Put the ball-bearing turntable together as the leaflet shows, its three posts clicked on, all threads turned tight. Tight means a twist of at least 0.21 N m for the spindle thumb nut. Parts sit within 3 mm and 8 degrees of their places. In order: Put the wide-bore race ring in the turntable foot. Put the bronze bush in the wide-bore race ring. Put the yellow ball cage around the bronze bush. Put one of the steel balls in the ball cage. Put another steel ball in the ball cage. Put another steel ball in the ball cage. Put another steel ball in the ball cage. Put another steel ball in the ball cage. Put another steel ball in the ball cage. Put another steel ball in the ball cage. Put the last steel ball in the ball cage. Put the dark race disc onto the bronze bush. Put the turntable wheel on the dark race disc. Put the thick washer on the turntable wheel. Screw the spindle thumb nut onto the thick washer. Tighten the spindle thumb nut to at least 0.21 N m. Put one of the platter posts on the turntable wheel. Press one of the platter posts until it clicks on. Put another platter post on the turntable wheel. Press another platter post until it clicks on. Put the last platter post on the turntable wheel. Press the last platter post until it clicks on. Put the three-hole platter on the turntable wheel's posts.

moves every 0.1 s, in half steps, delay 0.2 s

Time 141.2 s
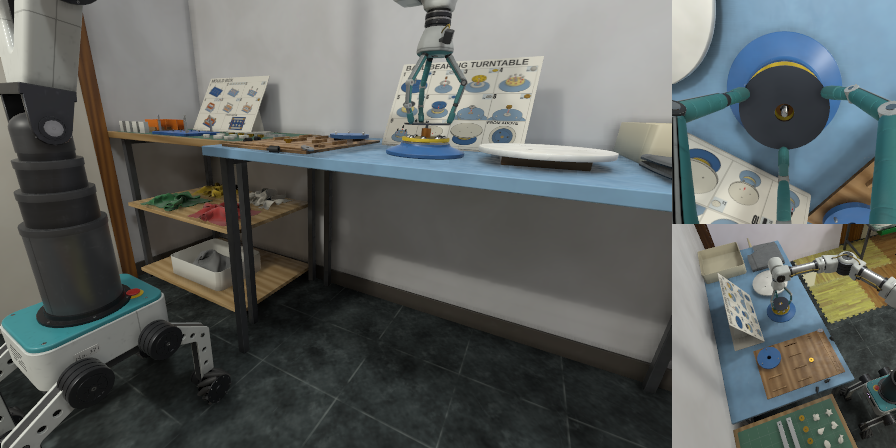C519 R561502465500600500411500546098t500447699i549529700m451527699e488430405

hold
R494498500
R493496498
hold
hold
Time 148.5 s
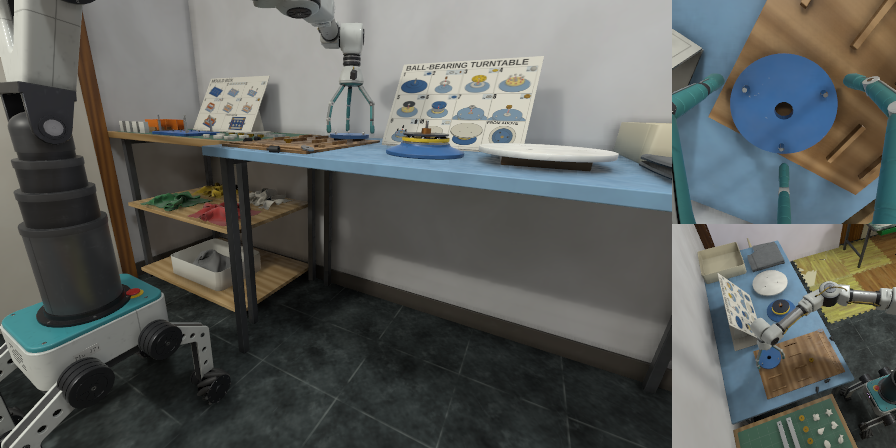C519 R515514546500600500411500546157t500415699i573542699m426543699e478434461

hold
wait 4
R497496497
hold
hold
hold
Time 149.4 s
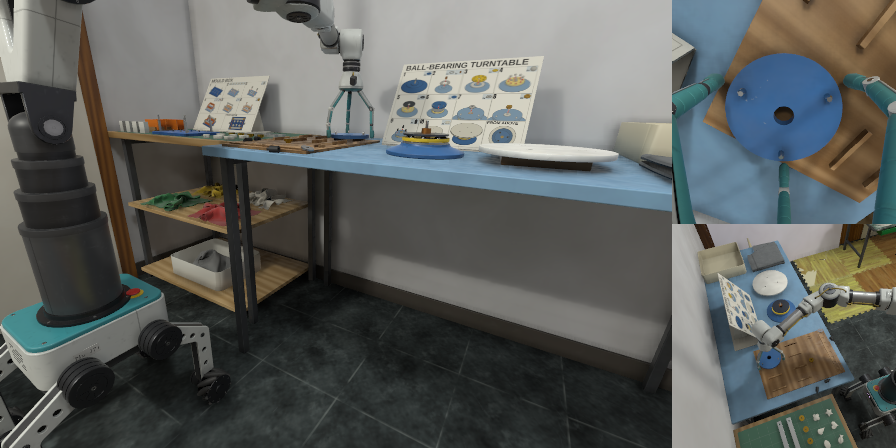C519 R515517546500600500411500546157t500415699i573542699m426543699e478435461

R498498499t500504500i497498500m503498500
Rt500509500i492495500m507496500
Rt500513500i489494500m510494500
Rt500513500i489494500m510494500
Rt500513500i489494500m511494500
Rt500502501i497498501m501499501
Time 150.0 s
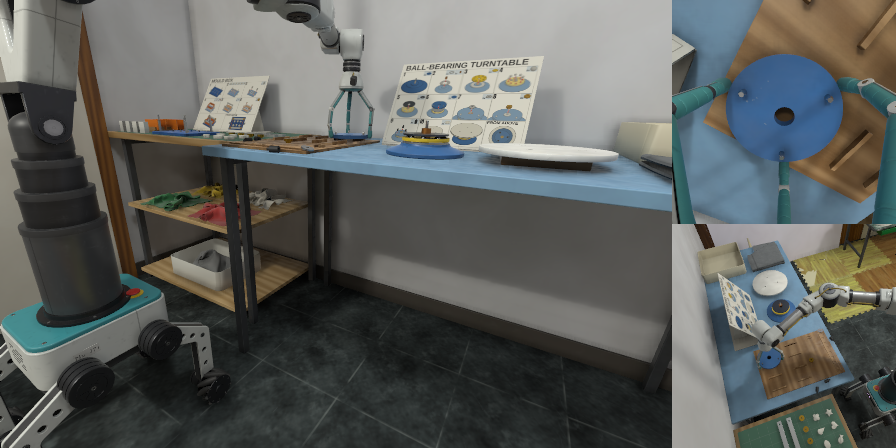C519 R515518545500600500411500546137t500426699i565538699m435538699e478435461

Rt500508501i489493502m510494501
Rt500515501i480487502m519489502
Rt500521501i474484501m525486501
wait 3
R496494499
R496488499
R496476499e496488507
R496454499
R499426496
R505398482500504500500
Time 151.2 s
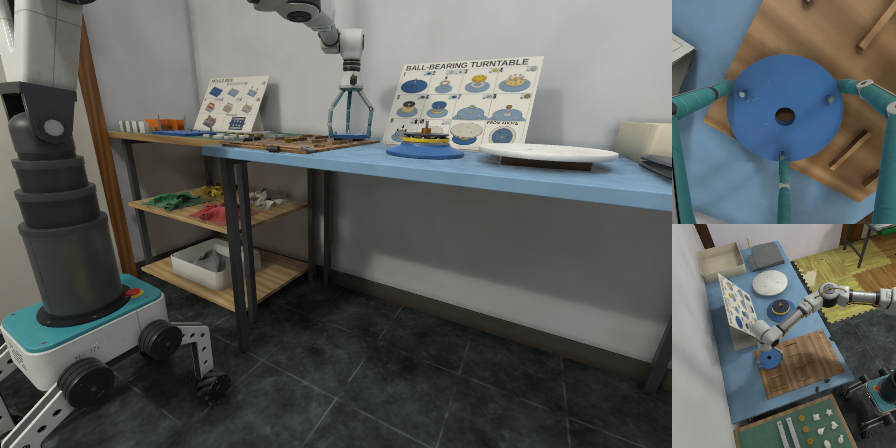C519 R515517546500600500411500546133t500428699i563538699m437537700e478435461

R517380464
R538396421500506500500e525456441
R560424381500506500500e536470407
R578458349500508500500i476483501e542484382
R587480337500508500500e538498375
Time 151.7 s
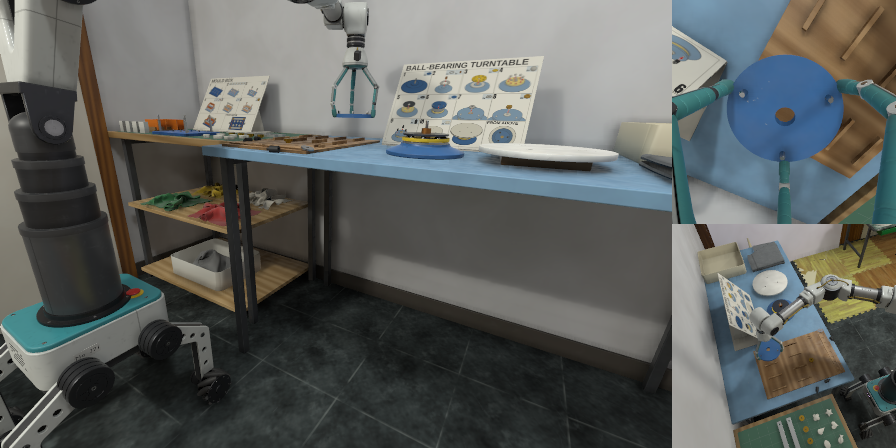C519 R519499539500600500412500548133t500429699i563538699m437537700e480427456

R589490334e531506379
R587492335498506501500e523512388
R587492335498506501500e514512392
R587492335498506501500e507512400
R587496335498506499500e504512410
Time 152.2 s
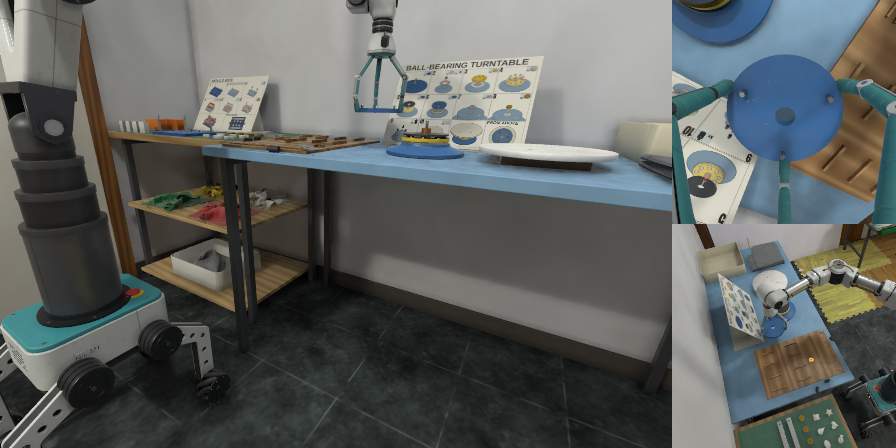C519 R537496508500600500415500552133t500428699i564537699m438537700e487425431

R585498337499506498500e503514420
R578504349498506499500e499514436
R569506367500506500500e499512452
R553508394e498508469
R538506421
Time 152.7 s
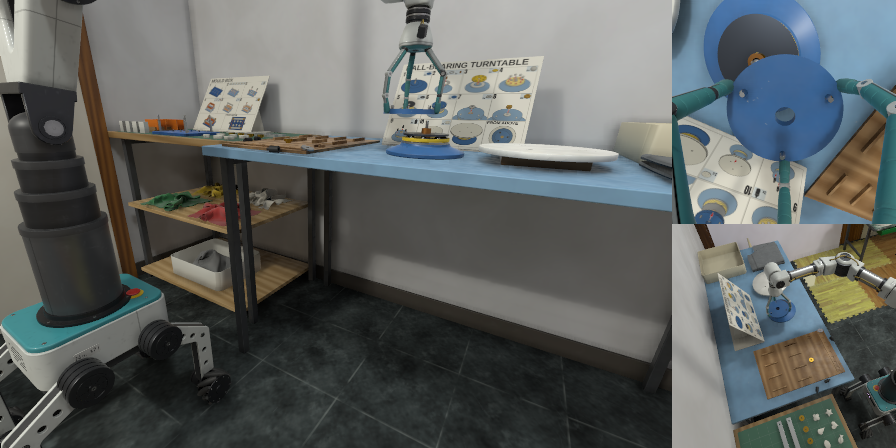C519 R554497477500600500417500556133t500428699i564537699m438537700e489428411

R522502452498502499500
hold
hold
hold
hold
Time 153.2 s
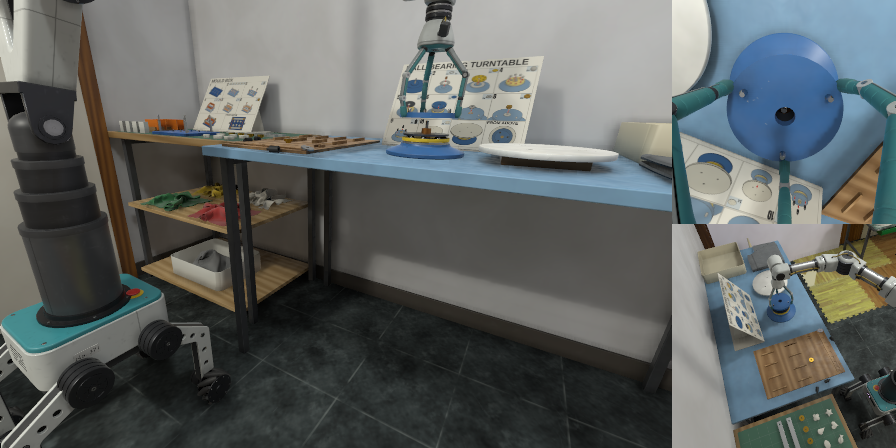C519 R561499464500600499418500557132t500428699i564537699m438537700e488429406

hold
hold
R494494500502500499500
R494492500
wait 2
R496494501i475484501m522485501
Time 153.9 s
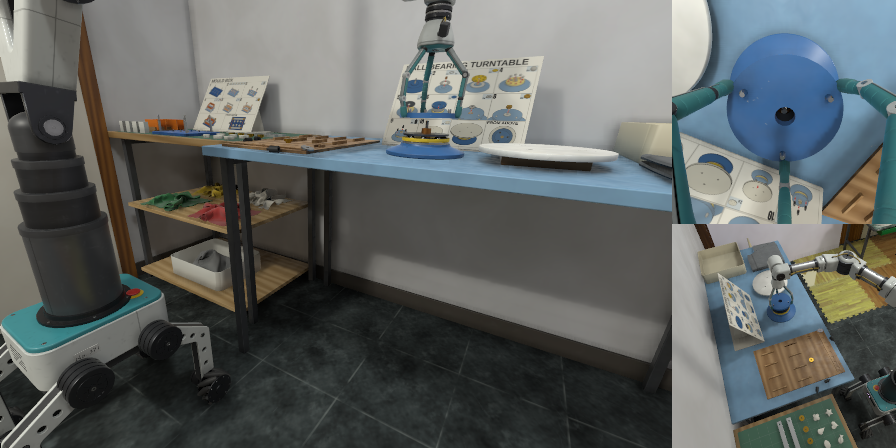C519 R561499464500600500418501557132t500428699i564537699m438537700e488429405

R496498501
R496502499
R496504499
R496506499
R496506499
R496506499
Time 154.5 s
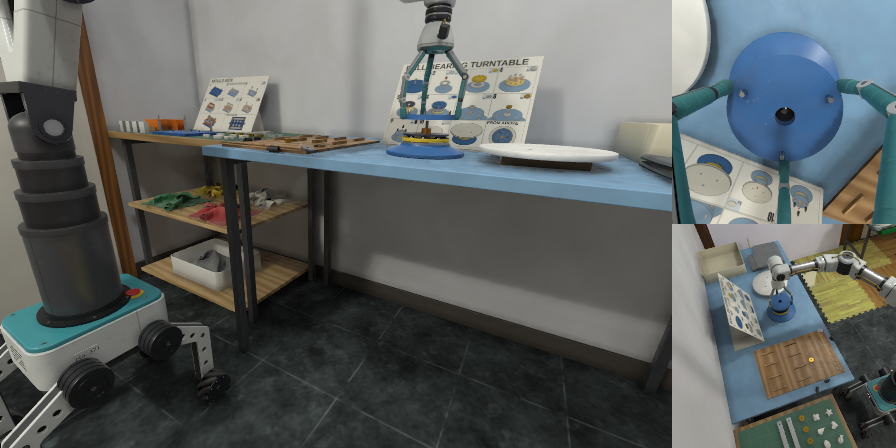C519 R561500465500600500418500557132t500428699i564537699m437536700e488429405

R496506499
R496506499
R496506499
R496506499
R496506499
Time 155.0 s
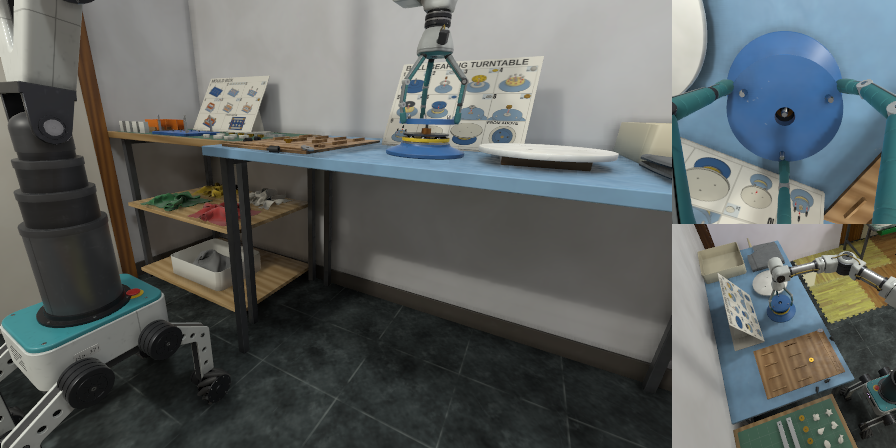C519 R561503465500600500418500557132t500428699i564537699m437536700e488430405

R496504499
hold
hold
R493494498
hold
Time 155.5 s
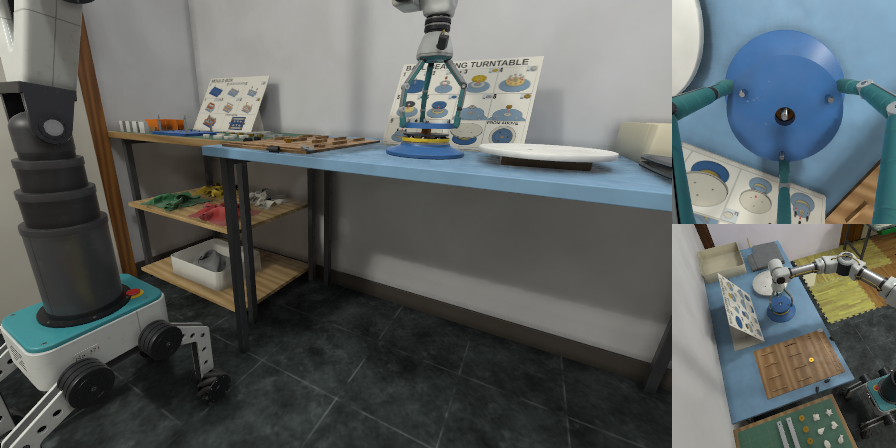C519 R561505465500600500418500557132t500428699i564537699m437536700e488431405

R495494497t501520501i476483501m523487501
R497494497
hold
R498494501
hold
hold
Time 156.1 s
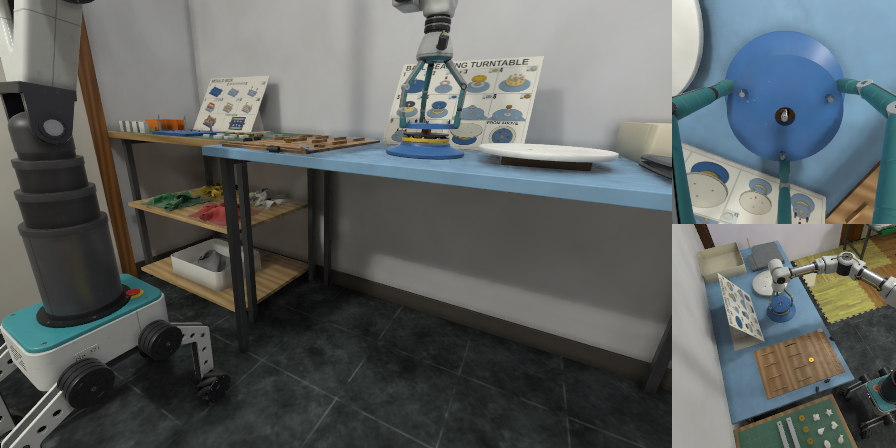C519 R561505464500600500418500557133t500428699i564537699m438537700e488431405

R494494502
R494494500
R493494498
hold
hold
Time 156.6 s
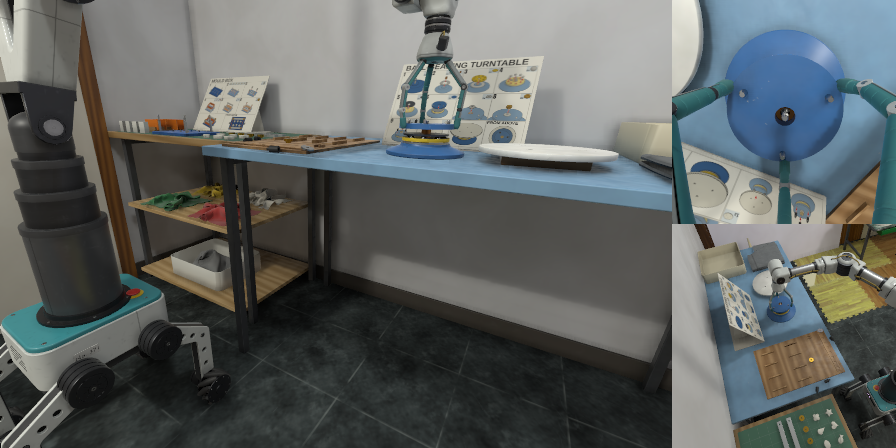C519 R561505465500600500418500557133t500428699i564537699m438537700e488431406

R497494497
R498494499
Rt501520501m522485501
R496494501
R494494500
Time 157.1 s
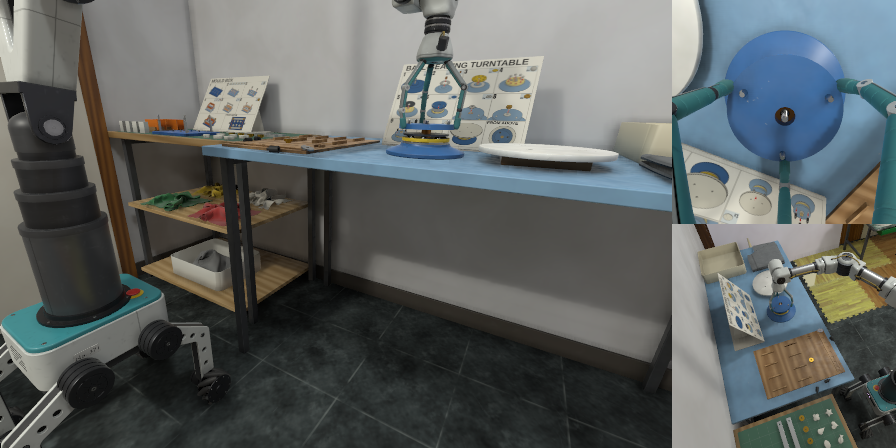C519 R561506464500600500418500557133t500428699i564537699m438537700e488431405

R494496500
R494498500
R496500499
R496504499
R496506499
R496506499t501520501i475484501m522486501
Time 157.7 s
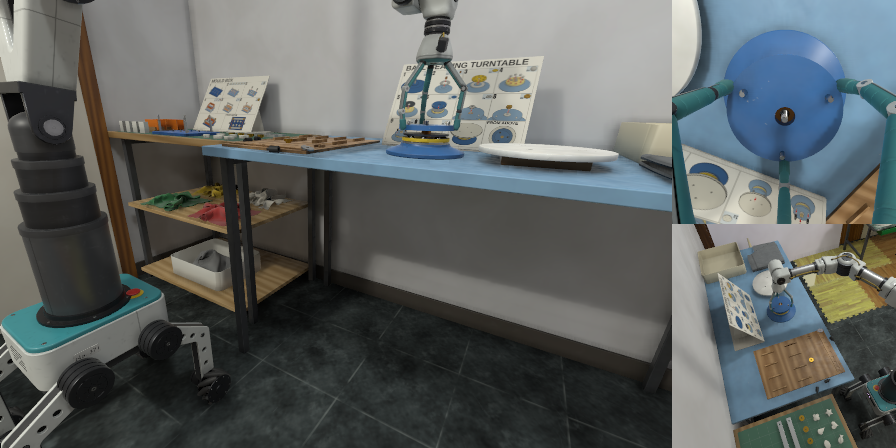C519 R561506465500600500418500557132t500428699i564537699m438537700e488431405

R496504499t501520501
Rt501520501
Rt501520501
Rt501520501
Rt501520501
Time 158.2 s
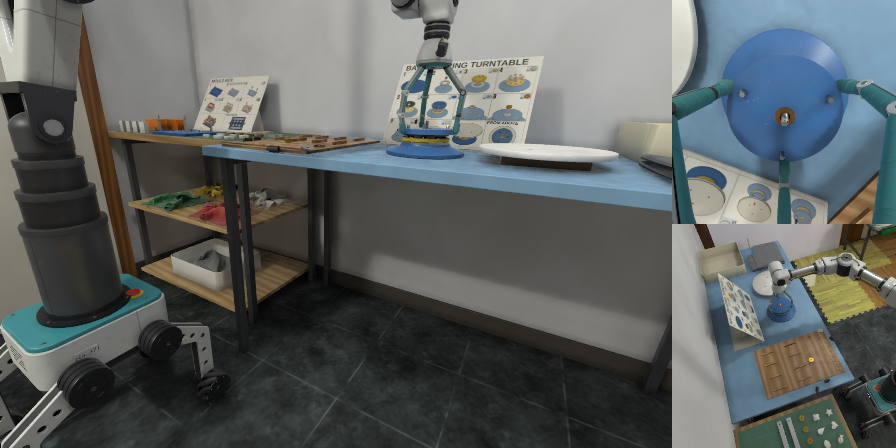C519 R561508465500600500418500557133t500428699i564537699m438537700e488432405

Rt501520501
R496496499t501515501i481487501m516490501
Rt500505501i494496501m505496501
Rt500499500i501500500m499500500
Rt500499500i501501500m499501500
Rt500499500i502501500m499501500
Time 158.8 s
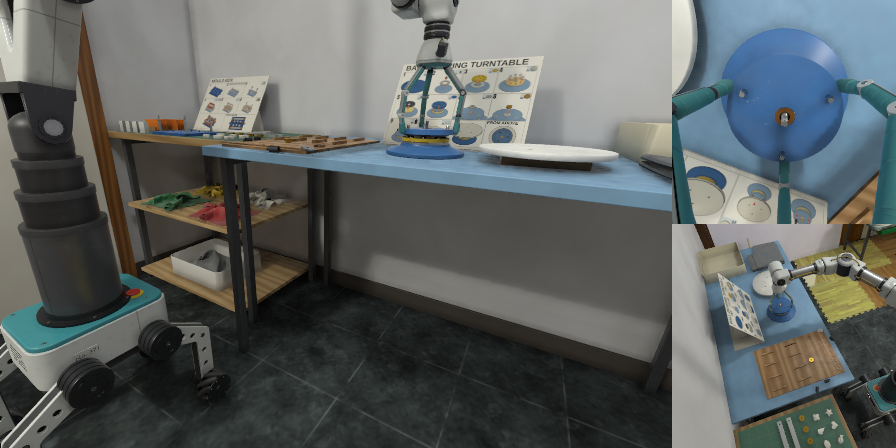C519 R561509465500600500418500557134t500428699i564538699m437537700e488432406

Rt500498500i502501500m498501500
Rt500493500i504502500m495502500
Rt500492500i505503500m494503500
Ri504502500
hold
